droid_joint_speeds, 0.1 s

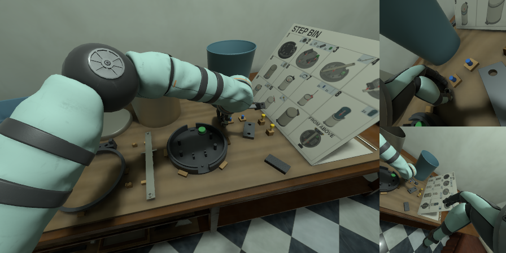R joints 159 87 -79 114 -115 126 -162, 419 -209 1165, 0 0 -100, 100 0 0, 81, tips 13 -10 103, 18 89 104, 3 90 105. L joints 132 27 -122 70 109 -69 116, 694 38 825, 0 0 -100, -91 -41 0, 20, tips 13 -24 105, 18 -58 106, 4 -55 106. Torso joints 102. Base. Camera 258 23 1202, 70 24 -68, 25 -96 -9

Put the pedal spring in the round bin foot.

[0.00, 0.00, 0.00, 0.00, 0.00, 0.00, 0.00, 0.00, 0.000, 0.000, 0.000, 0.000, 0.000, 0.000, 0.000, 0.000, 0.000, 0.00, 0.00, 0.00, 0.00, 0.00, 0.00, 0.00, 0.85, 0.000, 0.000, 0.000, 0.000, 0.000, 0.000, 0.000, -0.009, -0.005, 0.000, 0.000, 0.000, 0.00]
